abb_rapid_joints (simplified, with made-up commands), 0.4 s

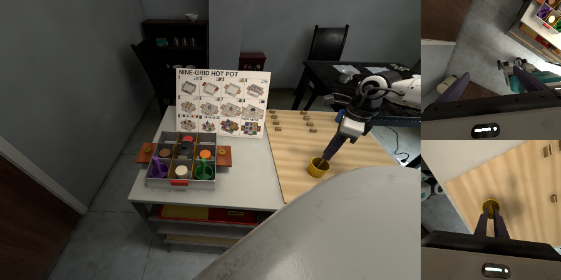R joints 83 115 -95 104 -90 78 -31, 223 -607 117, 0 0 -100, 33 -94 0, 16. L joints -1 130 40 100 -40 111 -144, 301 321 497, 0 0 -100, 0 -100 0, 128. Torso joints 400. Base. Head -34 45. Camera 137 -46 572, 59 -40 -70, -57 -82 0
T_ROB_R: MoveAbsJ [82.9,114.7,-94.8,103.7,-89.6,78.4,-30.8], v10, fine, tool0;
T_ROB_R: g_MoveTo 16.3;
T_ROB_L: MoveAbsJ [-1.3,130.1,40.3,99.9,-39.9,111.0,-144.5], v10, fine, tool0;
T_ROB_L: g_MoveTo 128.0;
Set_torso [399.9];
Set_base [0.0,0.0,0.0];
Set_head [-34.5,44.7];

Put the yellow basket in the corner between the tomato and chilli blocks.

T_ROB_R: MoveAbsJ [84.5,114.8,-93.1,104.3,-89.6,81.7,-30.1], v20, fine, tool0;
T_ROB_R: g_MoveTo 7.1;
T_ROB_L: MoveAbsJ [-1.3,130.1,40.3,99.8,-39.9,111.0,-144.5], v10, fine, tool0;
Set_base [-0.1,0.0,0.0];
Set_head [-34.4,44.7];
